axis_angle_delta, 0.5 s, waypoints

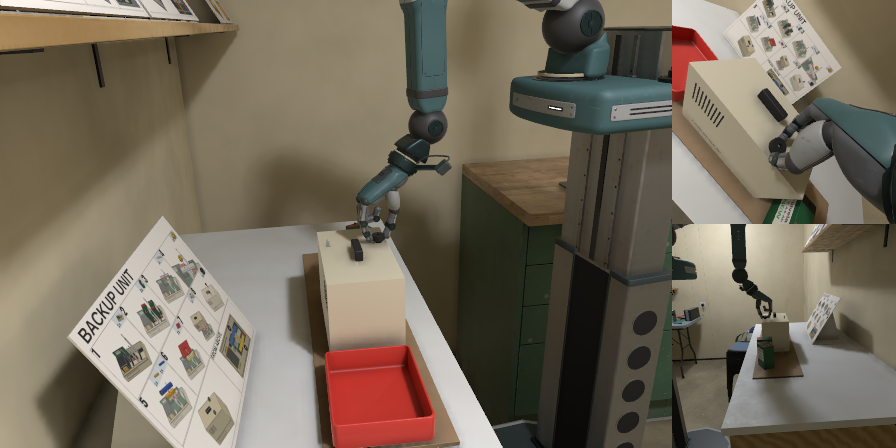R 484 31 185, 0 -3 -100, 100 8 0, 10, tips 14 30 124, 15 65 125, 7 44 69. Camera 785 1007 587, -20 -92 -35, -97 23 -5

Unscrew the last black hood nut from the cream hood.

position: 0.0 0.1 0.0; gripper: 0.0; thumb: -0.4 1.8 -0.4; index: 0.6 -1.6 -0.4; middle: 0.0 0.0 -0.1
